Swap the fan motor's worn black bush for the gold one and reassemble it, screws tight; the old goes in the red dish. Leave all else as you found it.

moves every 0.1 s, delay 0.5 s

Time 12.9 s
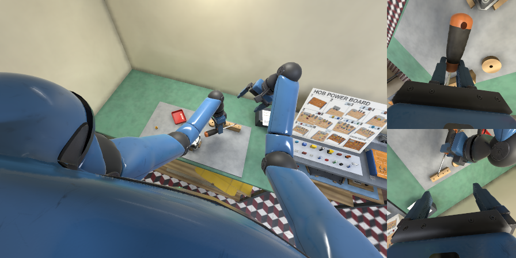C561 R564651372469593520422463551094e567624287 L537704364520594473463533587026e484636312 E525560

L495489502483475502500
L495489502483476502500
L495488503483476502500
R498500499 L494488504482476502500
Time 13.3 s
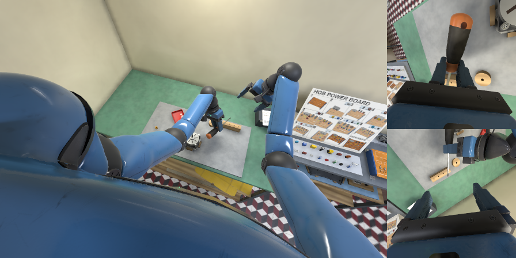C561 R564651372469593520422463551094e567624287 L535699364533587463434550556026e481635315 E525560

R488500499500498500500 L493489504481477502500
R476499499500495500500 L494489505481477502500
R463499499500493500500 L493489506481477502500
R455500498500492500500 L492489506480478502500
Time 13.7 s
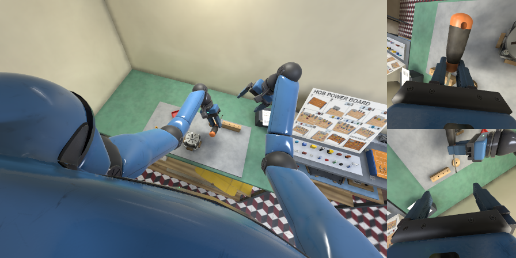C561 R564651372469593520422463551094e567624287 L533695365546577456419557514026e477635318 E525560

R453500498500491500500 L493489506480478502500
R457499498500491500500 L493489506479478502500
R466499498500494500500 L493489507479479502500
R477500499500496500500 L494489507479480501500
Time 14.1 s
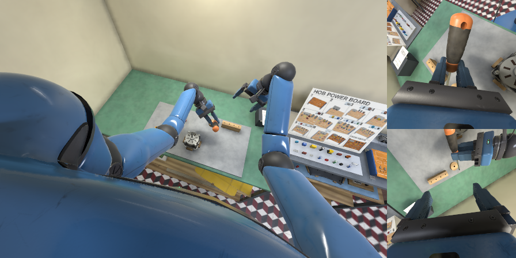C561 R558651372468593519421463548094e564624287 L531690367558567455419552473026e472635319 E525560

R489500500 L494490507480482501500
R496499500500499501500 L494492507481484501500
R500499499 L496494505485487501500
L497495503490491501500
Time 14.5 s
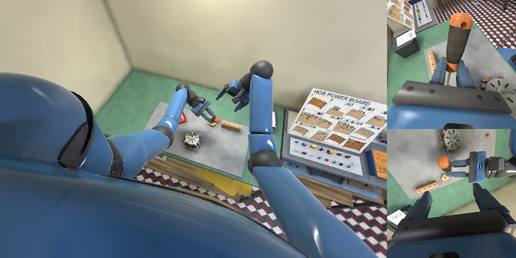C561 R537651371466593514414463536094e556624288 L528685370573554458436532430026e468637319 E525560

L498497501495495500500
hold
hold
R500500500
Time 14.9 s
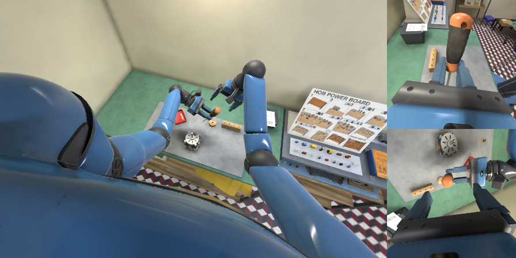C561 R532651371465593513414463534094e553624289 L525681374582544465458506410026e464638318 E525560

R499501500500500500494
R496509501
R493518502
R491524503
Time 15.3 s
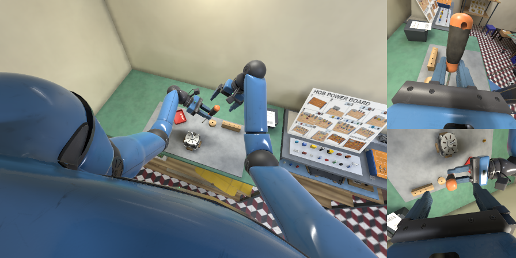C561 R533651371465593513414463534094e553624289 L524680374585542467464500407026e463639316 E525560

R490527504500500500494
R489528503
R490526503501500500494
R492522503
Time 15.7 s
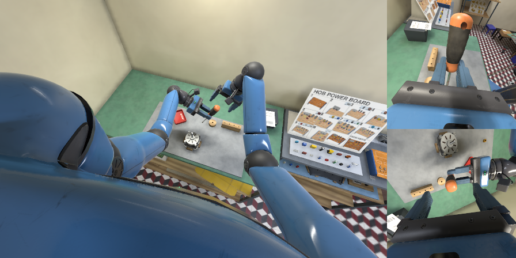C561 R531654372465593513414463534094e553624288 L524680374585542467464500407026e463639316 E525560

R493517502500500500494
R494513502
R495510502501500500494
R497505500
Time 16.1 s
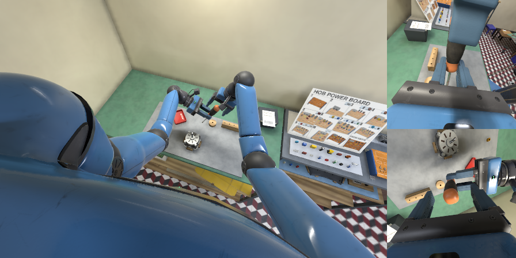C561 R527666373465593513414463534078e551625287 L524680374585542467464500407026e463639316 E525560

R499501499500500500494
hold
R500500500500500500494
R500500500
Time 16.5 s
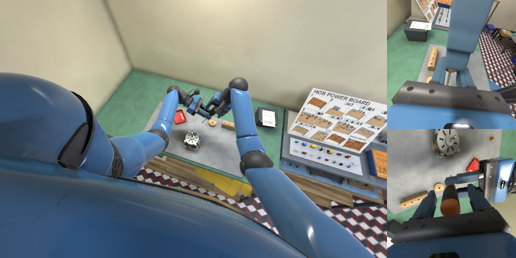C561 R524674375465593513414463534066e549625288 L524680374585542467464500407026e463639316 E525560

R500499500500500500494
hold
R500500499500500500494
R500500499
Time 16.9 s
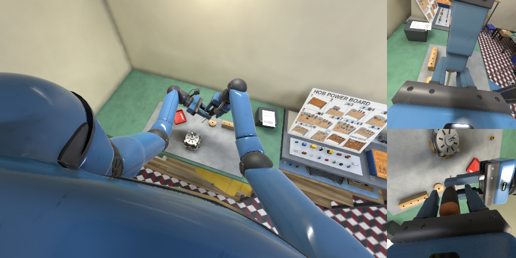C561 R523675375465593513414463534054e549625287 L524680374585542467464500407026e463639316 E525560

R500500500500500500494
R500499500
R500499500500500500494
hold
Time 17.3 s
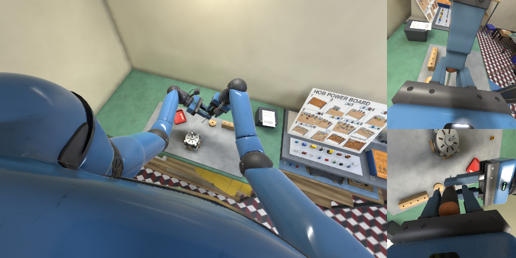C561 R523675375465593513414463534042e549625287 L524680374585542467464500407026e463639316 E525560

R499499500500500500494
hold
L501500500
R500500500500501500504
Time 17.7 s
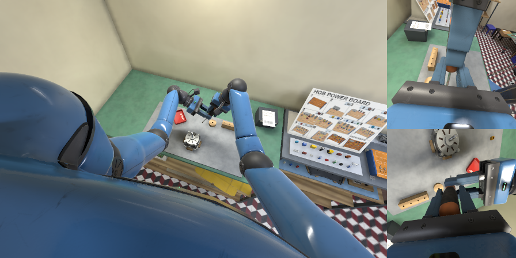C561 R524675375465593513414463534031e549625287 L524680374585542467464500407026e463639316 E525560

hold
hold
L501500500501499500524
hold
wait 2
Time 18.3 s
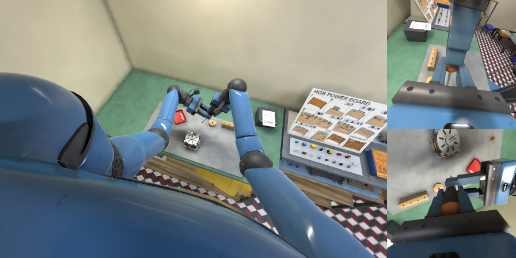C561 R524675375465593513413463533030e549625287 L524680374584542466463500407026e463638317 E525560

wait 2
L495497501
L487493505
L478489508
L473486510
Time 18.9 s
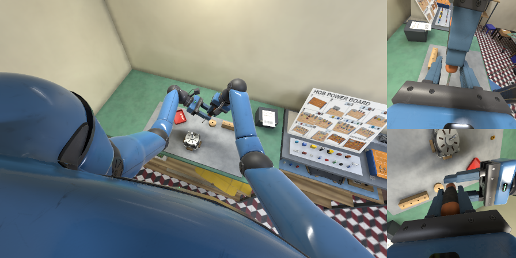C561 R523675375465593513414463534030e549625287 L524680375585542467463501407049e463638317 E525560

L474487510
L479489508
R500499499 L487493505
L495496501
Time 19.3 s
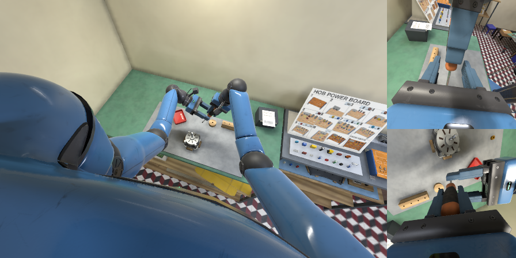C561 R523675375465593513414463534030e549625287 L522679376585542467464501407050e462638317 E525560

hold
L500500499
L500500500
hold
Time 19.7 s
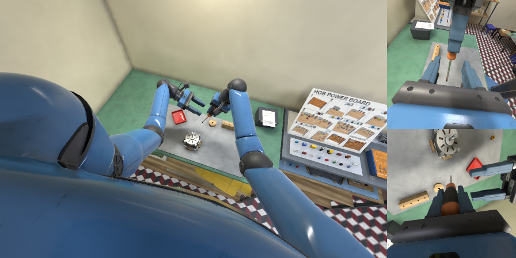C561 R524675375465593513414463534030e549625287 L511674380585542468464501407050e458637320 E525560

R497499497498505500500 L496502499502502502540
R493497492495514499500 L489505498508504503540
R489495486492524497500 L481508497514506505540
R484494480490532497500 L474512496519508507540
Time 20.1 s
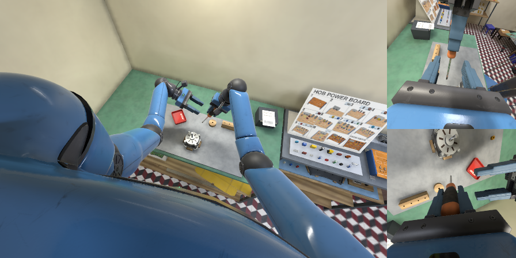C561 R523675375465593513414463534030e549625287 L509673380585542467464501407050e457636320 E525560

R481494475488539496500 L468514496523510508531
R479494473487542495500 L464515496524512510500
R479495471488544495500 L462514497524514511500
R480496470489545494500 L461514497523515511500
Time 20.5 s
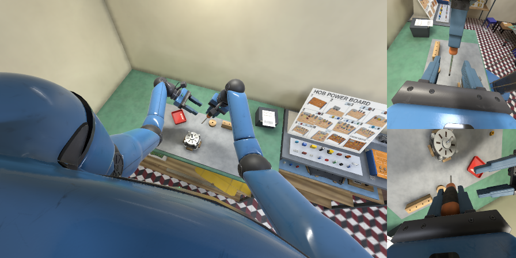C561 R521674372468594513419466548030e548626286 L506675380582547468460507409056e457637319 E525560

R481498472490543494500 L461513497521515511500
R482498474492539494500 L459512496520516512500
R485499477493533494500 L458510496520518513500
R490499483495524495500 L457509495518520514500
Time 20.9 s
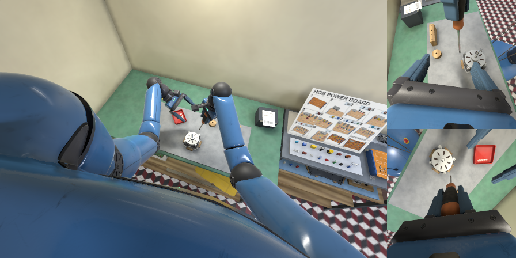C561 R513672362482598511461483590030e542631280 L492681379569568476443530424094e455640314 E525560

R494499490497515497500 L456507494516521514500
L456506493514521514500
L455505492511522515500
L455503491509524515500
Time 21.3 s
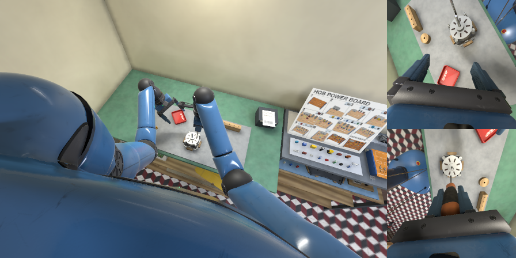C561 R505671349496600504521497598030e535633275 L474687377551585486422539452094e452644307 E525560

L457501491507523515500
L461500492505521514500
L468500493504518512500
L476500495503513509500
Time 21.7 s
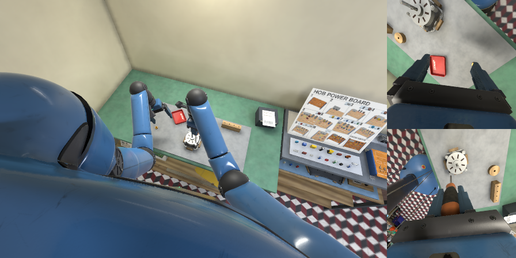C561 R503671346500600500539500592030e532633275 L454690374529596495405528489094e451647300 E525560

L485499497501508506500
L494500498
hold
hold
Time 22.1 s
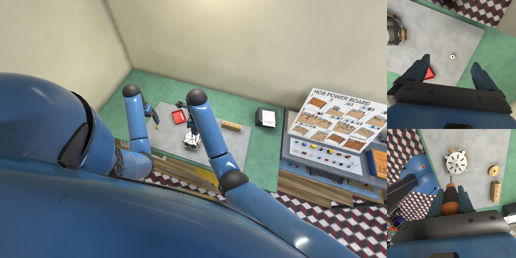C561 R503671346500600500538500592030e532633275 L436690370507600499403507524094e450648296 E525560

hold
R499505499
R499510499
R500510500
